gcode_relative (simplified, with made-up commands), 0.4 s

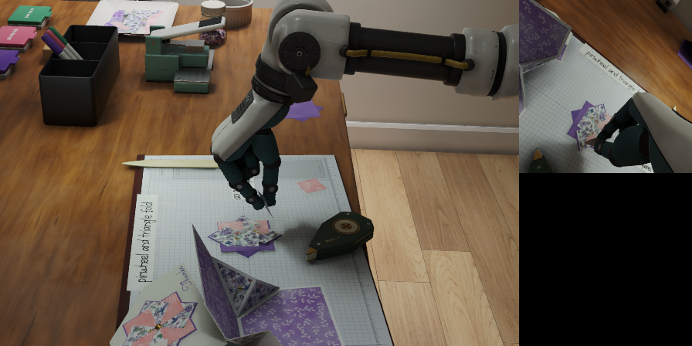R 476 -324 804, -30 -2 -95, 95 8 -30, 0, tips 15 39 125, 17 51 125, 6 45 63, -10 42 56, -22 41 51. Camera 480 544 1337, 0 -87 -50, -100 -2 3

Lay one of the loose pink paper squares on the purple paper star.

G91 G1 X7.1 Y9.2 Z-19.8 A-0.1 B3.2 C0.0 S0.0
